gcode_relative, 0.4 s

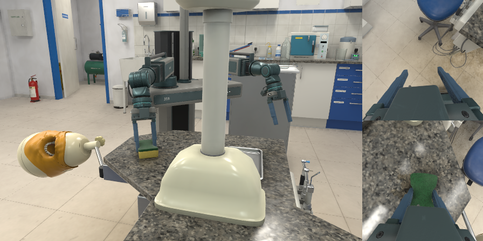R 566 -489 798, 36 -8 -93, -22 -97 0, 47. L 571 171 803, 42 1 -91, 0 -100 -1, 80. Camera 1397 -810 1160, -84 46 -28, 48 88 0

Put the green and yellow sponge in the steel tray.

T1 G91 G1 X0.8 Y46.6 Z0.2 A-0.1 B-0.3 C-3.4 S44.9
T2 G91 G1 X-0.2 Y-0.5 Z0.1
